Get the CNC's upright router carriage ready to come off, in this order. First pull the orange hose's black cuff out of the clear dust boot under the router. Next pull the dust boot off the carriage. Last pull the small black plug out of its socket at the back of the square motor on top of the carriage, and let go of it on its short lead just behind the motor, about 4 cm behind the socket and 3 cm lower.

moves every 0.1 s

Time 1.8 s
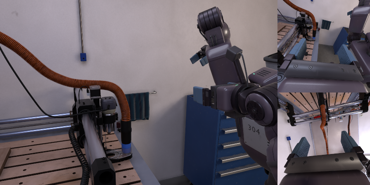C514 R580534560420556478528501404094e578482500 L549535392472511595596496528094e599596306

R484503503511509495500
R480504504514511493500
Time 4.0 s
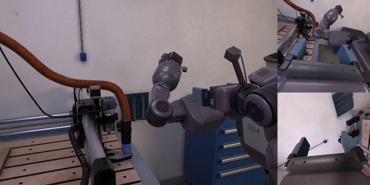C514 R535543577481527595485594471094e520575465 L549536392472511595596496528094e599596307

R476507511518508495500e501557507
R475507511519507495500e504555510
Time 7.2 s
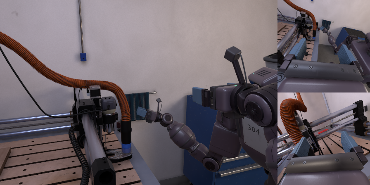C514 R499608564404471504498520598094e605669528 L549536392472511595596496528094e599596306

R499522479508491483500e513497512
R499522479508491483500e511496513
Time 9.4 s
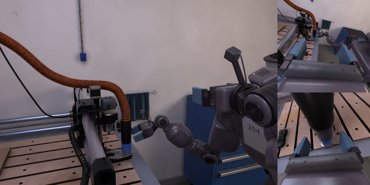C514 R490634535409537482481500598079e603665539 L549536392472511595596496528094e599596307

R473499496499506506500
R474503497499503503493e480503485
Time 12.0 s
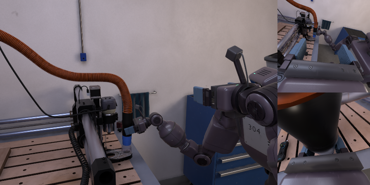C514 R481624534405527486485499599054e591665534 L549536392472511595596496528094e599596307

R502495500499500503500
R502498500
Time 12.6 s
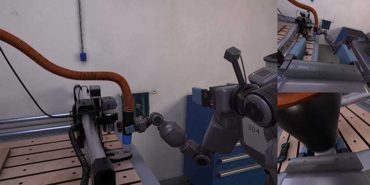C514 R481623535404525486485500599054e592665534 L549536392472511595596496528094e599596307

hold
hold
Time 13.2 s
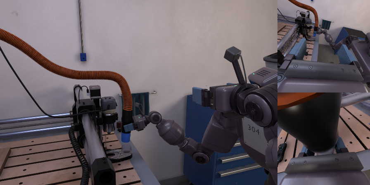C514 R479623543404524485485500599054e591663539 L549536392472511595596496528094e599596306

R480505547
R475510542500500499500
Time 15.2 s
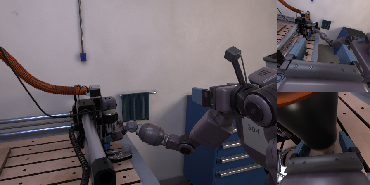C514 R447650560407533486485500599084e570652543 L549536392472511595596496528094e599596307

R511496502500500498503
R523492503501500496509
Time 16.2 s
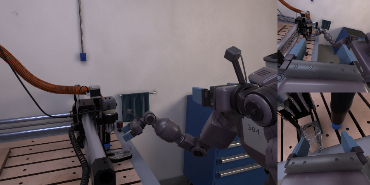C514 R480640547418555488486500599093e590659547 L549536392472511595596496528094e599596307

R516515463501499490500
R504519472501499493489
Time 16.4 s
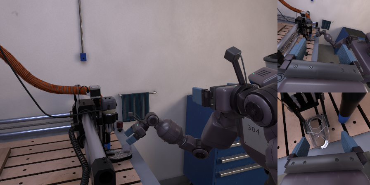C514 R484643539422561488485500599093e592660545 L549536392472511595596496528094e599596307

R494523483501500496500
R487523491501500498490
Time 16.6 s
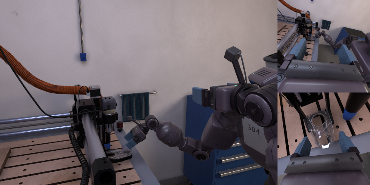C514 R483647535424564489485500599082e591661543 L549536392472511595596496528094e599596307

R485521496
R487517498
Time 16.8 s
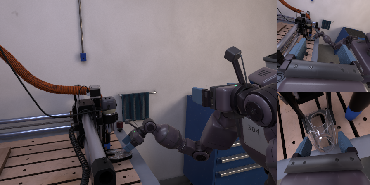C514 R480652534424564489485499599078e590662541 L549536392472511595596496528094e599596306

R493510499
hold
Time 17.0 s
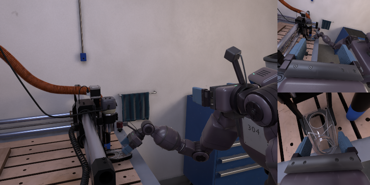C514 R478654534424564489485499599078e589662540 L549536392472511595596496528094e599596306

hold
R500500500500500500460
R500500500500500500460
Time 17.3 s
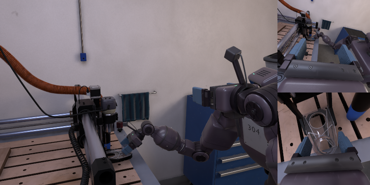C514 R478654534424564489485499599078e589662540 L549536392472511595596496528094e599596306

R500500500500500500460
hold
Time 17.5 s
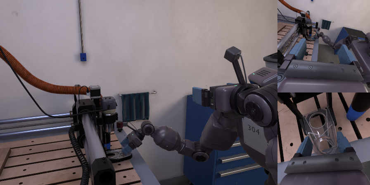C514 R478654534424564489485499599072e589662540 L549536392472511595596496528094e599596306

R500500500500500500460
R500500500500500500460
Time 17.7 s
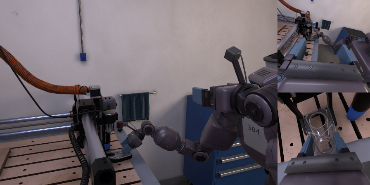C514 R478654534424564489485500599058e589662540 L549536392472511595596496528094e599596306

R500500501500500500490
R500500501500500500490
R500500501500500500490
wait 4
R500494501
R500488501
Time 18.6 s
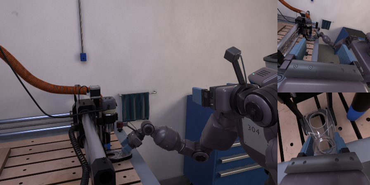C514 R478654534424565489485500599058e589662540 L548536392472511595596496528094e599596306

R500482501
R501476501
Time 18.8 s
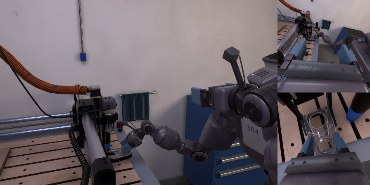C514 R478651534424564489485500599058e589662541 L548536392472511595596496528094e599596306

R506472502
R511482504
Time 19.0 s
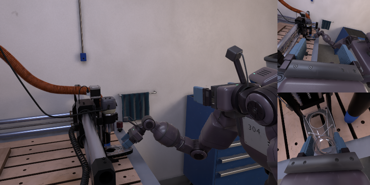C514 R480646534424565489485500599058e587660542 L549536392472511595596496528094e599596306

R513485505
R515489505
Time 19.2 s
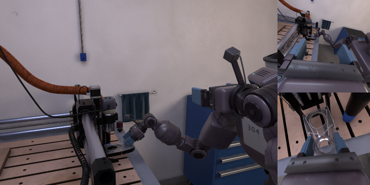C514 R482643535425565489485500599058e588660544 L548536392472511595596496528094e599596306

R510494503
hold
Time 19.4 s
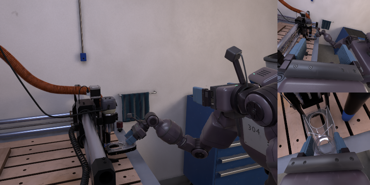C514 R484642536424564489485500599058e590660545 L549536392472511595596496528094e599596306

hold
hold
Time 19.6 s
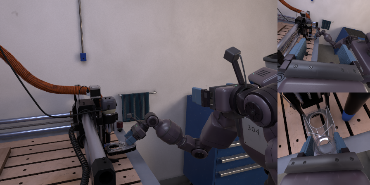C514 R484643536425565489485500599058e590660545 L548536392472511595596496528094e599596306

hold
R504499489e501504492
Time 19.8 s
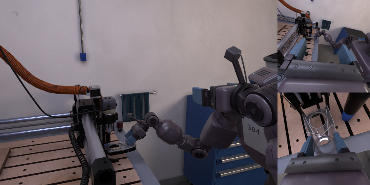C514 R484642536424565489485500599058e590660545 L549536392472511595596496528094e599596306

R508499477e502508486
R512499462
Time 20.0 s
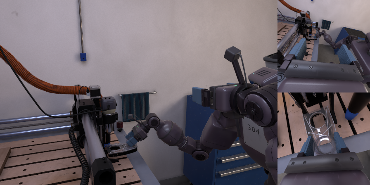C514 R485642532424565489485500599058e590661542 L549536392472511595596496528094e599596307

R514499455
R514500451
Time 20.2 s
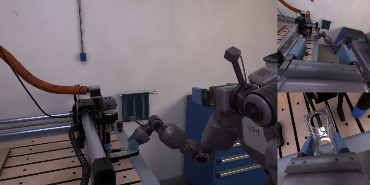C514 R489642520424564489485499599058e591663538 L548536392472511595596496528094e599596307

R513501450
R506509452
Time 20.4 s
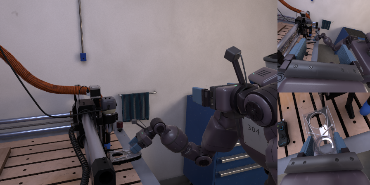C514 R491643510424564489485500599058e591665534 L549536392472511595596496528094e599596307

R498517455
R489524466
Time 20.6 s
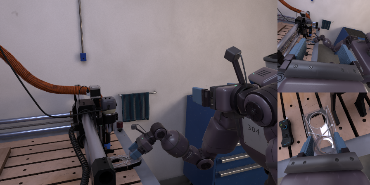C514 R491646504424565489485500599058e591667528 L549536392472511595596496528094e599596306

R485526477
R486523488
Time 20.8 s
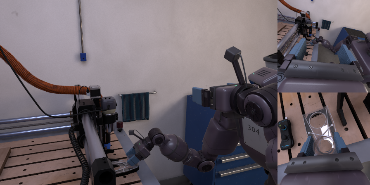C514 R487652498424564489485500599058e590668525 L549536392472511595596496528094e599596306

R491519493
R496515497
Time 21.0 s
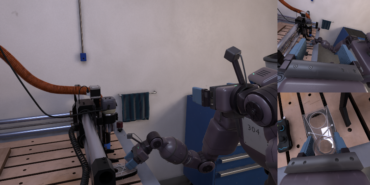C514 R485656497424564489485500599058e591668523 L549536392472511595596496528094e599596306

R499515499500500500524
R500510500
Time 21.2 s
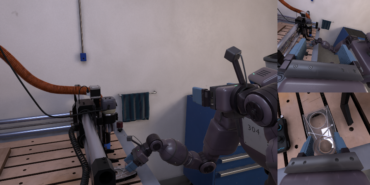C514 R485658497424565489485500599058e592669523 L549536392472511595596496528094e599596306

hold
hold
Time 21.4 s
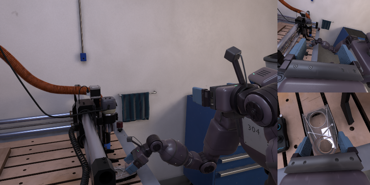C514 R485659497424565489485500599082e592669523 L549536392472511595596496528094e599596306

hold
hold
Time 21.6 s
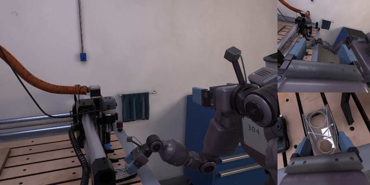C514 R485659497424565489485500599082e592669523 L549536392472511595596496528094e599596306

hold
hold
R505488502e500500499
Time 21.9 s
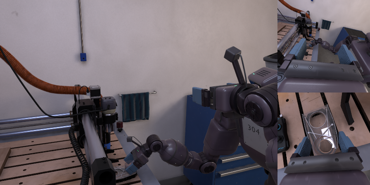C514 R485659497424565489485500599082e592669523 L549536392472511595596496528094e599596306

R511474505
R513459507
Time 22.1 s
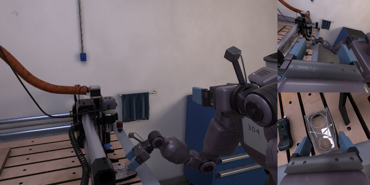C514 R488652498424564488485500599082e592669523 L549536392472511595596496528094e599596307

R511452509500499499496
R505447511500498498500
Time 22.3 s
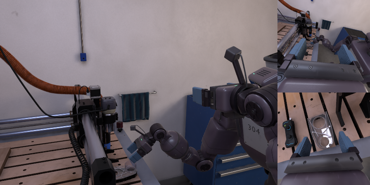C514 R490645499425565488484500599082e589667525 L549536392472511595596496528094e599596307

R501445512501498498492
R499444512501498498500
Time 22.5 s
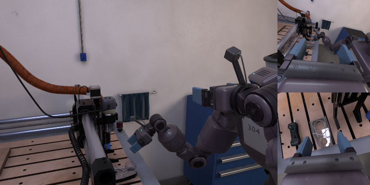C514 R490631502426566487482500598074e581664528 L549536392472511595596496528094e599596307

R499445512501498497497
R499445512500498497500
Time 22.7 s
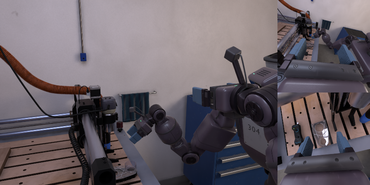C514 R490620504428568486481499598071e572659530 L549536392472511595596496528094e599596307

R498445512500498498497e456463525
R498445512500498498500e461452542
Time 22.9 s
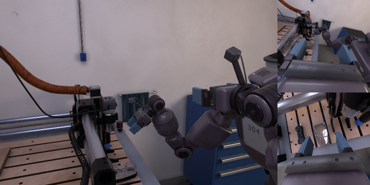C514 R489609506429569485479500598068e563653534 L549536392472511595596496528094e599596307

R498445513501499497496e467443551
R498444513501498497500e473437549
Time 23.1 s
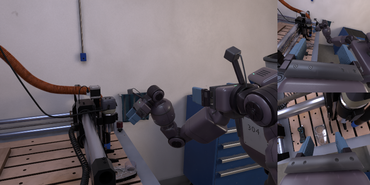C514 R489601508430570485479500598064e555641544 L549536392472511595596496528094e599596306

R497445512501498497496e479433547
R494446512500498497500e484430544
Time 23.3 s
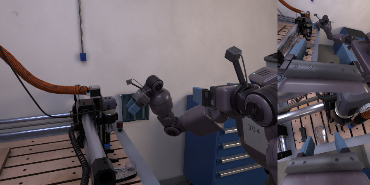C514 R488587511432572484477499597060e551628554 L549536392472511595596496528094e599596307

R490447512500498496495e489426540
R486447512501498495500e494423534
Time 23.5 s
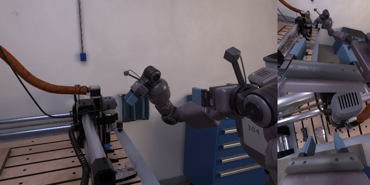C514 R485577513435574484476500597055e548613562 L548536392472511595596496528094e599596306

R482448512502498495494e499420528
R476452511502498494500e501420520
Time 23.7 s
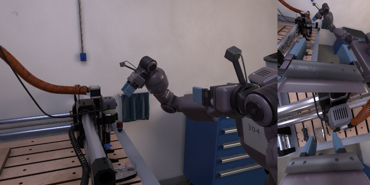C514 R481566516438577484474499597049e548597568 L549536392472511595596496528094e599596307

R470458511502498492492e500424510
R465466510502498492500e495436498
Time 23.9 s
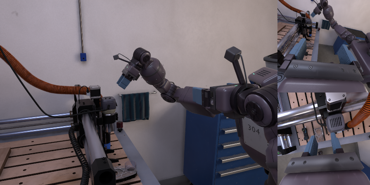C514 R477560517442580484473499596041e548581570 L549536392472511595596496528094e599596306

R465471509502498492500e485457485
R462479507502498492497
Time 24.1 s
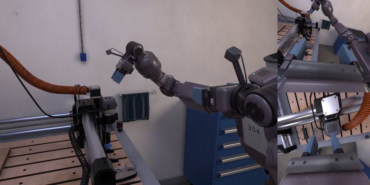C514 R468553520448584485472500596037e545571568 L549536392472511595596496528094e599596306

R454487504502498491500
R447497500503498490500e465482456
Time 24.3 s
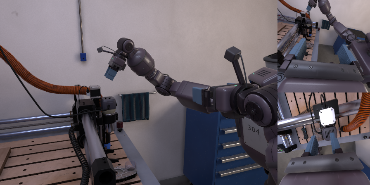C514 R458551521454588485471501596038e539568560 L548536392472511595596496528094e599596306

R446504498503497491500e468477455
R453506497503497493496
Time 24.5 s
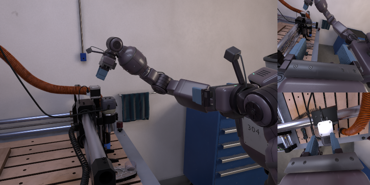C514 R450551521459590486470501595038e532563552 L548536392472511595596496528094e599596307

R462508497503498494500
R475507496503499496500
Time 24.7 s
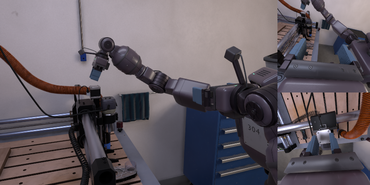C514 R441553521464593487469501595034e528560543 L549536392472511595596496528094e599596306

R488504497
R497501498
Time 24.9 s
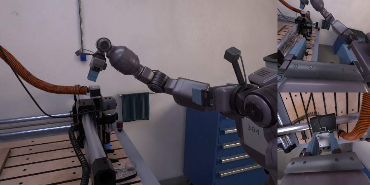C514 R439553520465593488468500595034e526558540 L549536392472511595596496528094e599596306

hold
hold
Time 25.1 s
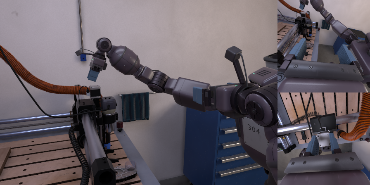C514 R439553520464593488468500595034e526558540 L549536392472511595596496528094e599596306

hold
hold
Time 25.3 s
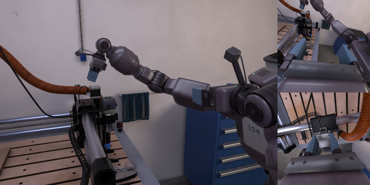C514 R439554520465593488468500595034e526558540 L549536392472511595596496528094e599596306

R491503496500500499500
R481508492500500498500
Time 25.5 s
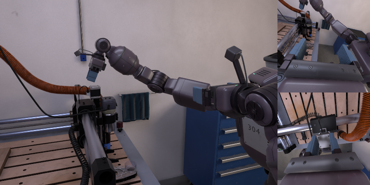C514 R437554519465593488468500595034e525558538 L549536392472511595596496528094e599596306

R476513488501500498500
R478515490501500498497
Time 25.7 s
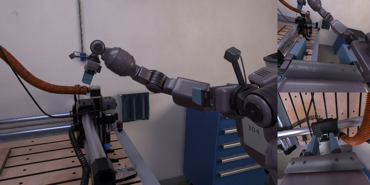C514 R432557516467594489468500595034e523556532 L548536392472511595596496528094e599596307

R487517495500500499497
R494519498
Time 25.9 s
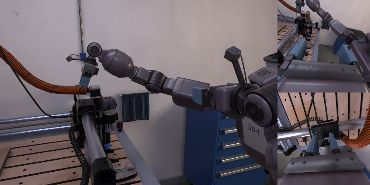C514 R430559516468594489468500595031e522556528 L549536392472511596596496528094e599596307

R498521500
R499518500
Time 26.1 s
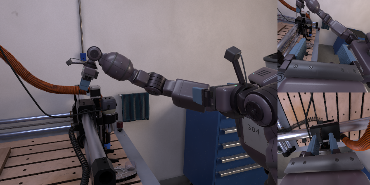C514 R429565516467594489468500595031e521559530 L549536392472511595596496528094e599596306

R500510500 L500500500
R501503500
